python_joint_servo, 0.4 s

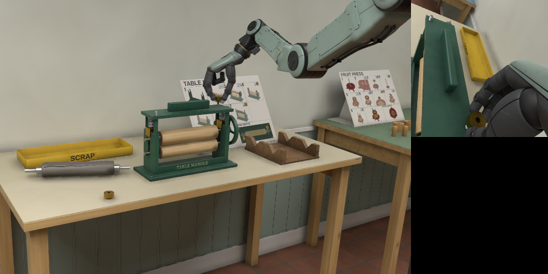R joints 63 55 52 35 -91 -62, 513 -587 244, 1 1 -100, 100 8 1, 19, tips 20 38 149, 31 78 150, 7 75 150, -14 52 68. Torso joints 661. Base. Camera 368 1101 558, 11 -96 -27, -99 -12 5
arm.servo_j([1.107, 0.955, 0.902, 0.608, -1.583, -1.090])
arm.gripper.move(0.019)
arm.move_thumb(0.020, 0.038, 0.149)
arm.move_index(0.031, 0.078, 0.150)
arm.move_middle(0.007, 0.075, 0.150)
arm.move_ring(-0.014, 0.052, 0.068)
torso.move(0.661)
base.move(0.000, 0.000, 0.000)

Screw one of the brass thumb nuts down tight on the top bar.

arm.servo_j([1.107, 0.949, 0.888, 0.607, -1.565, -1.103])
arm.gripper.move(0.005)
arm.move_thumb(0.021, 0.056, 0.143)
arm.move_index(0.030, 0.069, 0.148)
arm.move_middle(0.007, 0.065, 0.146)
arm.move_ring(-0.014, 0.051, 0.068)
base.move(0.000, 0.000, 0.001)
